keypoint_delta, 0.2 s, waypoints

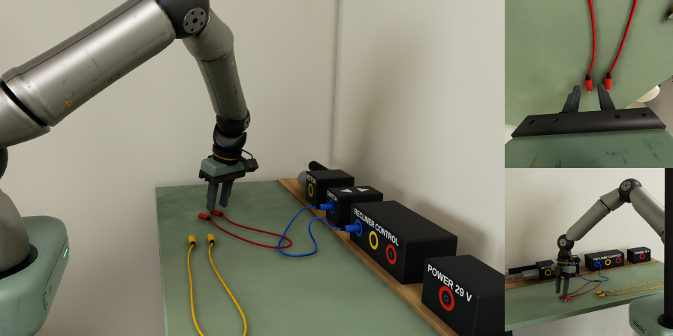R -86 348 1083, -19 97 18, -68 0 -73, 32. Camera 1160, 0 23 97, 100 0 0

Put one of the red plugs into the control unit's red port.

R500514500500501500500501500
